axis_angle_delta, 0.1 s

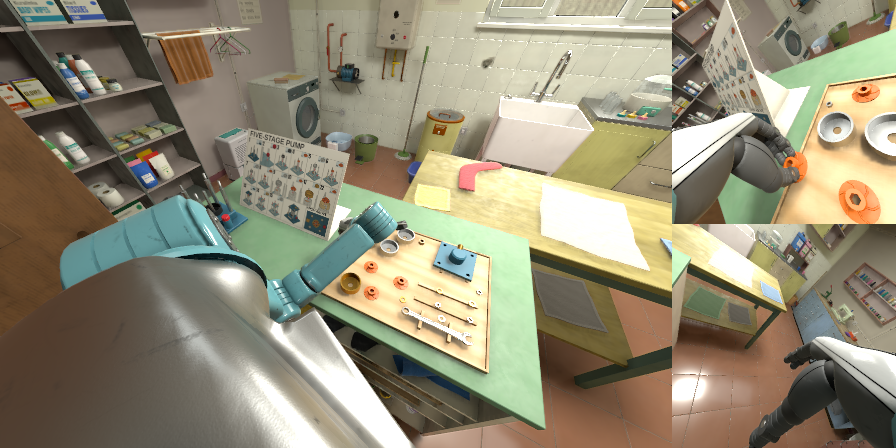R 371 -450 1142, 0 0 -100, 97 -24 0, 96, tips 15 -12 123, 21 106 124, 4 106 125. L 390 387 932, 0 0 -100, -12 -99 0, 13, tips 15 -33 124, 24 -61 125, 7 -61 125. Base. Head 53 45. Camera 90 65 1458, 43 57 -70, 80 -60 0

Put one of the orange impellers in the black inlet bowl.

right position: 0.0 0.0 0.0
left position: -2.3 3.5 2.6; rotation: -0.08 0.05 1.00 2.5; gripper: 0.0; thumb: 0.1 -1.4 -0.5; index: -0.2 0.7 -0.2; middle: 0.0 0.7 -0.3
base: 0.0 0.0 0.0
